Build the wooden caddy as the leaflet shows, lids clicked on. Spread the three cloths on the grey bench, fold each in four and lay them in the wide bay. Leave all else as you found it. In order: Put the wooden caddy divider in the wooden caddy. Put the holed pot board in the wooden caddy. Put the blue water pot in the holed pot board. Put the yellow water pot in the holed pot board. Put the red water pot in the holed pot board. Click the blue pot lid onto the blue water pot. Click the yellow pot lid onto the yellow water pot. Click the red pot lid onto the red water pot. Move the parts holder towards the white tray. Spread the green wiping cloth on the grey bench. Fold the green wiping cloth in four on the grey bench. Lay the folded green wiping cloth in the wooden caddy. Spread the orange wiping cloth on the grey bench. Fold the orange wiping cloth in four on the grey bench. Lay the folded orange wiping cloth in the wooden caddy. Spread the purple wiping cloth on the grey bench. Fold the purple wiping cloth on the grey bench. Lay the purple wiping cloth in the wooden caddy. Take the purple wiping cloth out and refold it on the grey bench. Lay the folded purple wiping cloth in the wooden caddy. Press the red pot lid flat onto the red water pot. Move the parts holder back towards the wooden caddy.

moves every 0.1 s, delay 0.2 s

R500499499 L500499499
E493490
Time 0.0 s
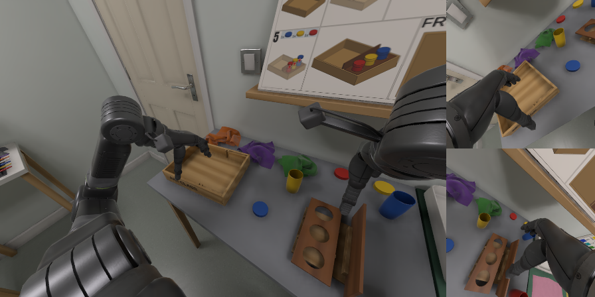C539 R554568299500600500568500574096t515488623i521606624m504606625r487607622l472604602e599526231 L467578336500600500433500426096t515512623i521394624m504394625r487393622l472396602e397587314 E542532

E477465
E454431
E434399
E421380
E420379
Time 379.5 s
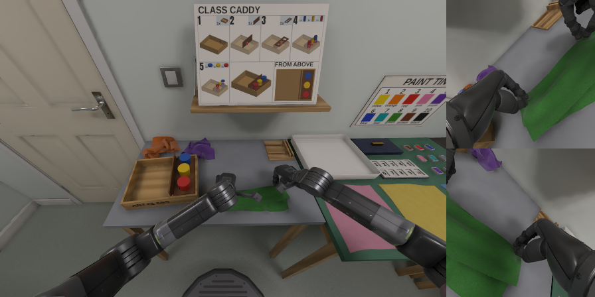C544 R558647349498599510474489596000t515537625i523548625m506549626r490543556l478542551e617597261 L505647339501599511487511401000t514465626i524454624m508451627r490457556l478458551e433624276 E500542

R496499515501498500500 L499499504500498500500
R495499514501498500500 L499499504500498500500
R496499513500498500500 L499499504500498500500
R496498513500498500500 L498499504500498500500
R496499513500498500500 L498500504500498500500
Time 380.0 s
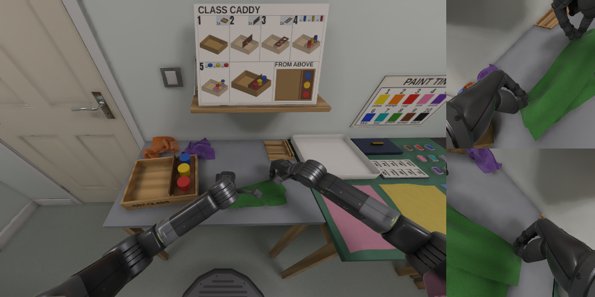C544 R556647357497599510471489595000t515537625i523548625m506549626r490543556l478542551e613598266 L505647341501599510491510401000t514465626i524454624m508451627r490457556l478458551e434624276 E500542

R496499512501498500500 L499500503
R496499511 L499499503500499500500
R497499510500499500500 L499499503500498500500
R497499510500498500500 L499499502
R497499509 L499499502501499500500
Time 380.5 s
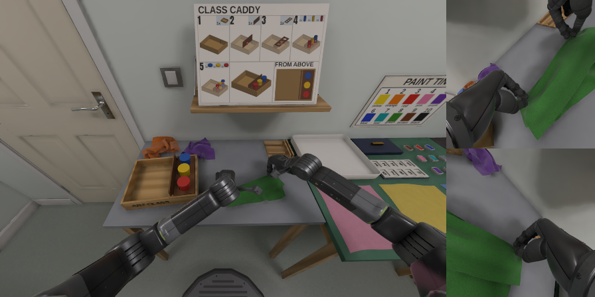C544 R554647363497599511468489594000t515537625i523548625m506549626r490543556l478542551e610598272 L505647343501599510494510401000t514465626i524454624m508451627r490457556l478458551e435624277 E500542

R497498507 L499499502501499500500
R498499503 Lt502485495
hold
hold
hold
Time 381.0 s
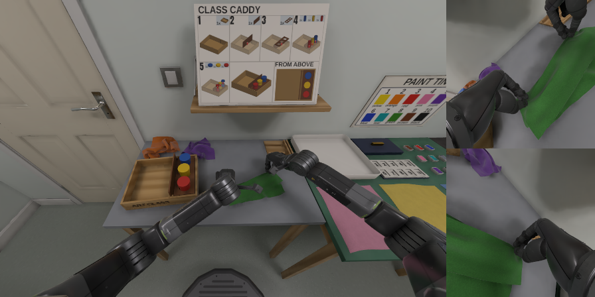C544 R553647367496599510467489594000t515537625i523548625m506549626r490543556l478542551e608598275 L505647345500599511496511401000t514465625i524454624m508451627r490457556l478458551e436624277 E500542

hold
Rt501510497i499497499m500496498r500499501l500500501
R500498500t501503499i500504501m500504499r500499502l501498504
Rt500495500i501513501m500513500r500499505l501498506
R499497500t500492500i501514501m500514500r500498505l501498506
R499497499t500491500i500515501m500511500r500499504l500499504
Ri500506499l500499503
R499498499t500498500r500500502l500500502
Ri500499499r500500502
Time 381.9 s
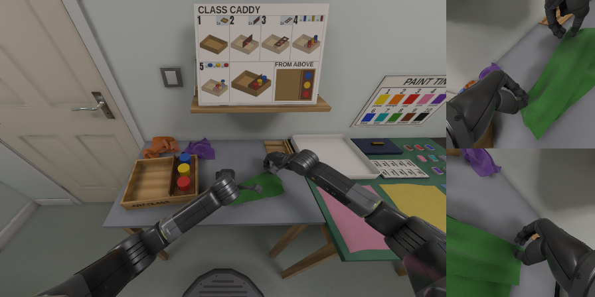C544 R553646367496599510467489594018t515530624i524564627m507564625r490541562l479539558e608598275 L505647344500599511496511401000t514465625i524454624m508451627r490457556l478458551e436624277 E500542

Rr500500502
Rr500500502
hold
Rr500499501
R499498499
R499494499
R500490498
R500488497
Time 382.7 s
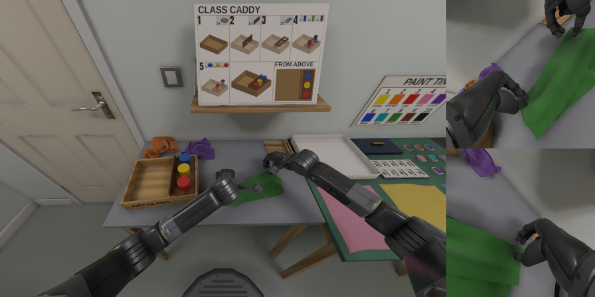C544 R553646367496599510467489594022t515528624i524565625m507565625r490540566l478539560e608598275 L505647344500599511496511401000t514465625i524454624m508451627r490457556l478458551e436624277 E500542

R500489496500499499500
R501492495498498499500
R502496493497497499500
R504499491497496499500
R506500489497496499500e505498495
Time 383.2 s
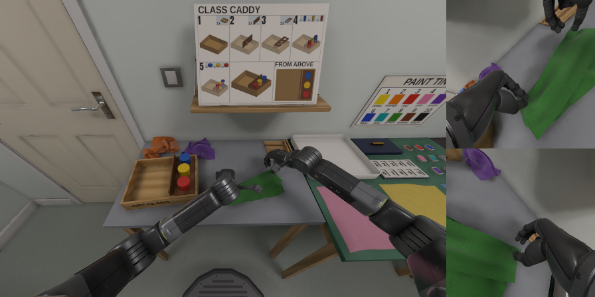C544 R554642366497599510465490593022t515528624i524565625m507565625r490540566l478539560e610596275 L505647345500599511496511401000t514465625i524454624m508451627r490457556l478458551e436624277 E500542

R508500487496497498500
R509500485496497498500
R508500487497497499500
R506501490498498499500
R503500494
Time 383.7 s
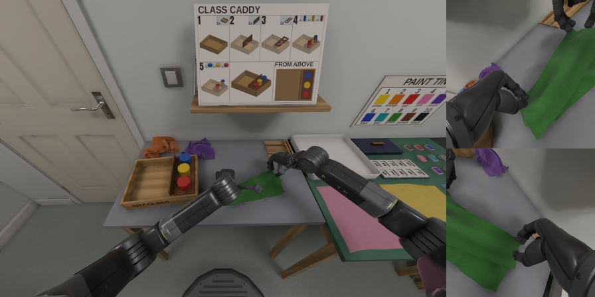C544 R557642360499600503460497591022t515528624i524565625m507565625r490540566l478539560e613594272 L505647344500599511496511401000t514465625i524454624m508451627r490457556l478458551e436624277 E500542

hold
hold
hold
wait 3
R499502499
R499505499
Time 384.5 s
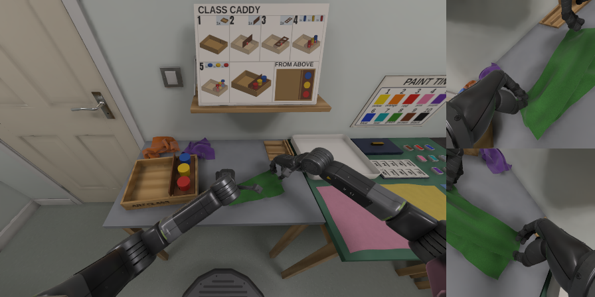C544 R559643357500600501458499591022t515528624i524565625m507565625r490540566l478539560e615593271 L505647345500599511496511401000t514465625i524454624m508451627r490457556l478458551e436624277 E500542

R499507499
R499506499
R499506498500500501500
R500506498
R500504499
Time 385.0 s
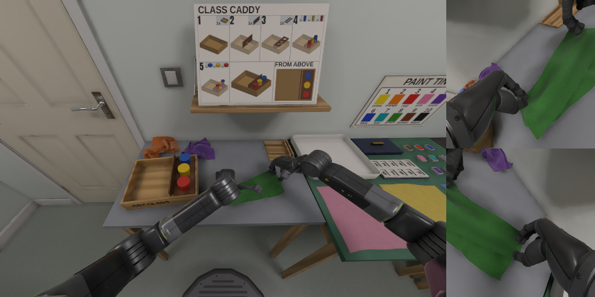C544 R559646357500600501458498591022t515528624i524565625m507565625r490540566l478539560e614594270 L505647345500599511496511401000t514465625i524454624m508451627r490457556l478458551e436624277 E500542

hold
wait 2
R499499499
R499501499
R499504499
R499505499
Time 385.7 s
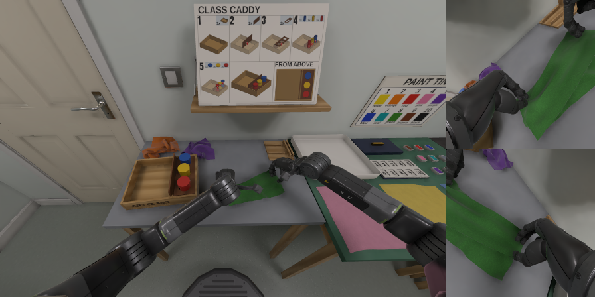C544 R559647357499600501458498591022t515528624i524565625m507565625r490540566l478539560e614594270 L505647345500599511496511401000t514465625i524454624m508451627r490457556l478458551e436624277 E500542

R499504499
R500505499
Rt500501500
R500504499 L499500500
R500503500m500499500
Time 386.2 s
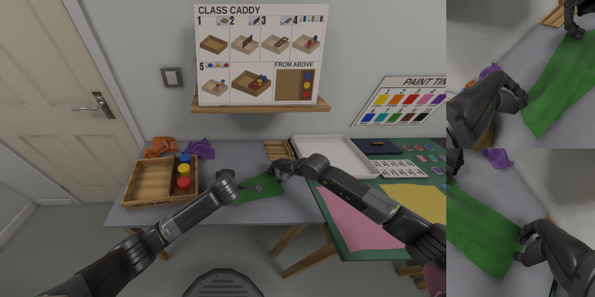C544 R559649357499600502458498591022t515528624i524565625m507565625r490540566l478539560e614595270 L505647345500599511496511401000t514465625i524454624m508451627r490457556l478458551e436624278 E500542

hold
R499502499
L499499500
hold
hold
Rm500501500
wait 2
Rt501505500i500495500m500496500
hold
Ri500495500m500496500
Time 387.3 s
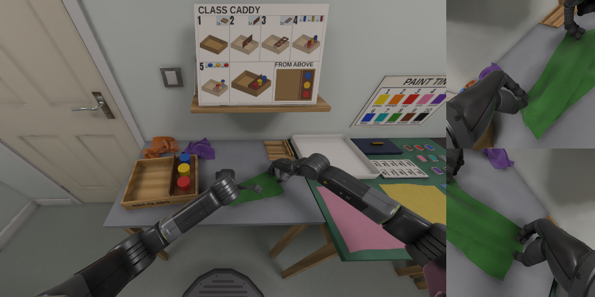C544 R559649357499600502458498591021t515529624i524565625m507565625r490540566l478539560e614595270 L505647345500599511496511401000t514465625i524454624m508451627r490457556l478458551e436624277 E500542

Rt500504500i500495500m500495500
Rt500504500i500495500
R500502499t500505500i500494500m500495500
Rt500505500i500494500m500495500
Rt500506500i499493500m500495500
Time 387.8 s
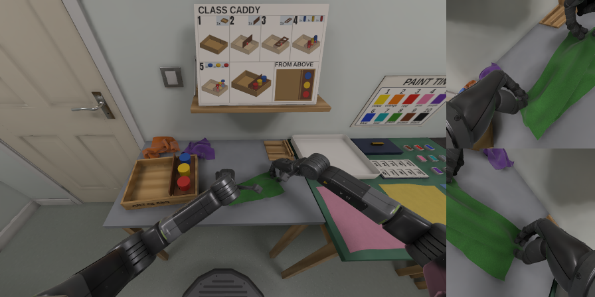C544 R559649357499600502458498591010t515533625i524558626m507559625r490540566l478539560e614595270 L505647345500599511496511401000t514465625i524454624m508451627r490457556l478458551e436624277 E500542

Rt500506500i499493499m500495500
Rt500507499i499494498m500494499
Rt500503499m500493499
R500502499t500505499i499498500m499497499
Rt500510497i499496499m499497498r500500499l501500499
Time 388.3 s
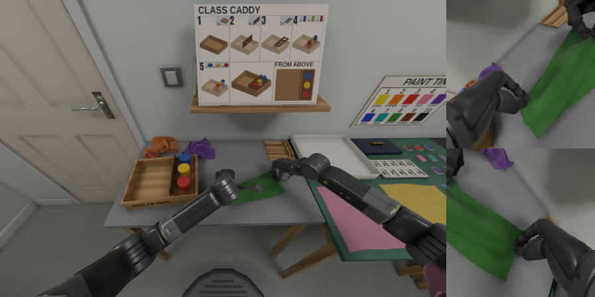C544 R559649357499600502458498591000t515538626i524550626m507554626r490540566l478539560e614595270 L505647345500599511496511401000t514465625i524454624m508451627r490457556l478458551e436624278 E500542

Rt501514496i498494498m499495497r500500497l501500497
Rt501515495i498494498m499494497
Rr500500497l501500497
Ri498494498r500500497
Rr500500497l500500498
R500502499r500500497l500500498
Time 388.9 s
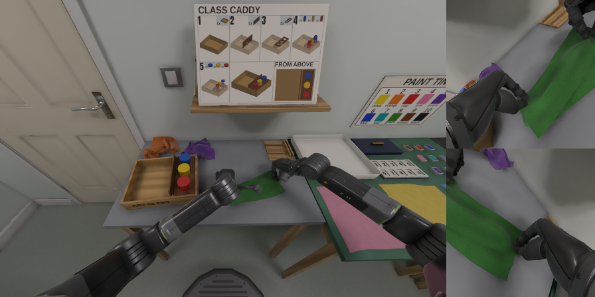C544 R559649357499600502458498591000t514539625i524549625m506552626r490540563l479539557e614595270 L505647345500599511496511401000t514465625i524454624m508451627r490457556l478458551e436624277 E500542

Rr500500497l500500498
R500503499l500501498
Rr500501498l500501498
R500502499
Rl500501499
Rr499501499
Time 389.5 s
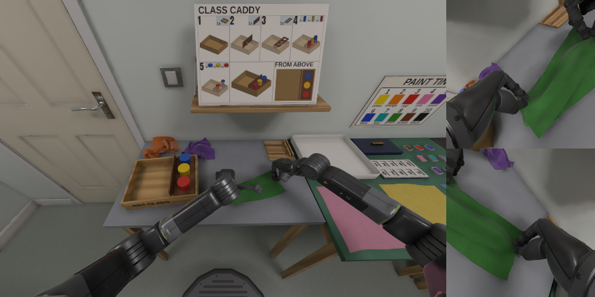C544 R559649357499600502458498591000t514539625i524549625m506552626r491540557l479540552e614595270 L505647345500599511496511401000t514465625i524454624m508451627r490457556l478458551e436624278 E500542

Rl500501499
Rr500501499
Rr500502499
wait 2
R500499498501501500500
R500498497
R501495496501502500500
R500492495502503500500
R500490494502504500500
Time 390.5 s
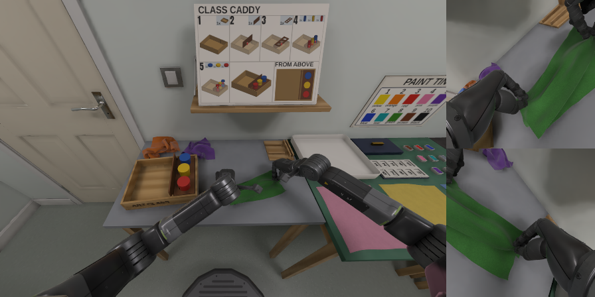C544 R559648357498600502459497591000t514539625i524549625m506552626r490543556l478542551e614595269 L505647345500599511496511401000t514465625i524454624m508451627r490457556l478458551e436624277 E500542

R500490494502503500500
R500492495502502500500
R500495497501502500500
R499497498
hold
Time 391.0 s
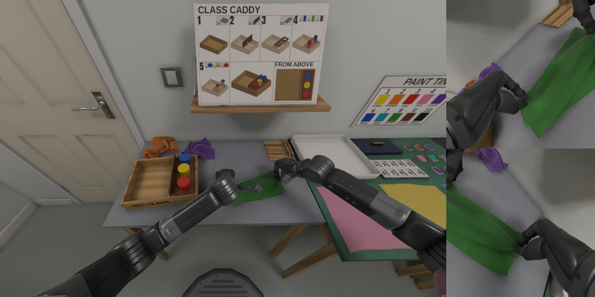C544 R560645354498600506464494593000t514539625i524549625m506552626r490543556l478542551e617594266 L504647345500599511496511401000t514465625i524454624m508451627r490457556l478458551e436624277 E500542

hold
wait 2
R499498497501501501500
R499497493502503501500
R500497489502505501500
R500497486502506501500
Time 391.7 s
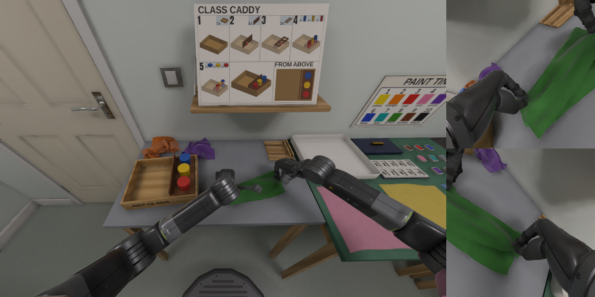C544 R560644354498600506465494593000t514539625i524549625m506552626r490543556l478542551e617594266 L504647345500599511496511401000t514465625i524454624m508451627r490457556l478458551e436624277 E500542

R500498486502506501500
R500499486502506501500
R501501487502505500500
R501503487502504500500
R500505487501503500500
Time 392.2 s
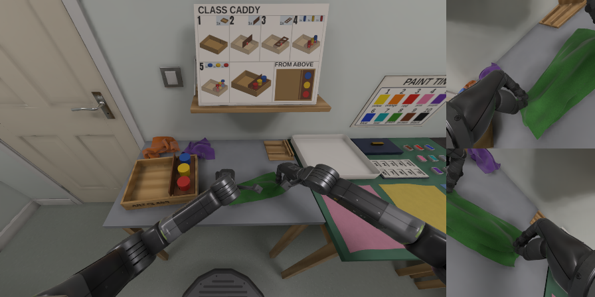C544 R560643347497599511475489596000t514539625i524549625m506552626r490543556l478542551e619594260 L504647345500599511496511401000t514465625i524454624m508451627r490457556l478458551e436624277 E500542

R500506488501503500500
R500506491501503500500
R500504494
R500502496
hold
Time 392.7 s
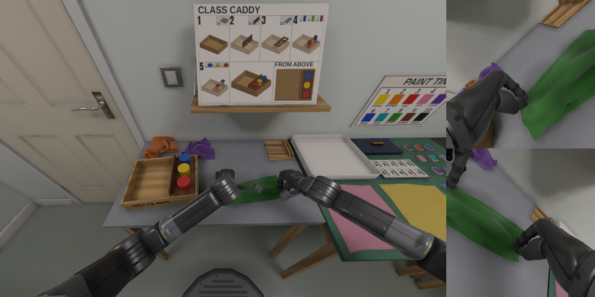C544 R560646342497599513481486597000t514539625i524549625m506552626r490543556l478542551e621595254 L504647345500599511496511401000t514465625i524454624m508451627r490457556l478458551e436624277 E500542

hold
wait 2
R500500498
R502500496499501500500
R503500495498501499500
R502500495498500499500
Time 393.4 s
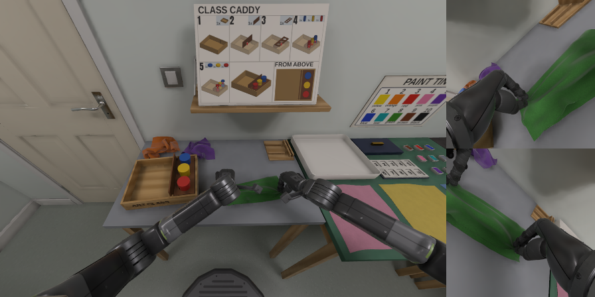C544 R561647340497599513481487597000t514539625i524549625m506552626r490543556l478542551e621595253 L504647345500599511496511401000t514465625i524454624m508451627r490457556l478458551e436624277 E500542

hold
R500499498499500500500
hold
hold
R499499500
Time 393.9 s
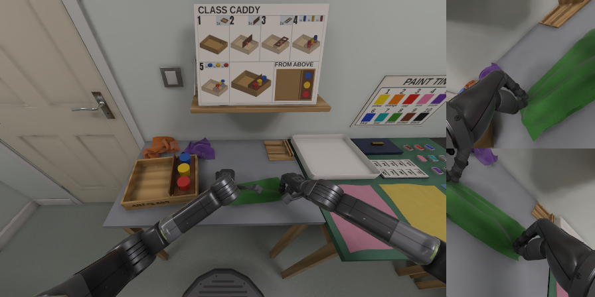C544 R562647339498599510482489598000t514539625i524549625m506552626r490543556l478542551e622594253 L504647345500599511496511401000t514465625i524454624m508451627r490457556l478458551e436624277 E500542

Rt502512496i498495498m500495497 Li499503499m498506496
Rt502503498i500503500m500503499r500499502l500499501 Lt501494497i500494501m499497498r500502502l500501501
Rt501490500i501515502m500514500r500499503l501498506 Lt501506499i501483502m499484500r500502504l501502505
Rt501483500i501521501m500518500r500499506l501498505 Lt500514500i501479502m500482500r500502509
Rt501482500i501521499m500516500r500499505l500499506 Li500481500m499482500
Rt500490500i499513498 Li499488499l500500502
Ri499506499r500500502l500500502 Lr500500502
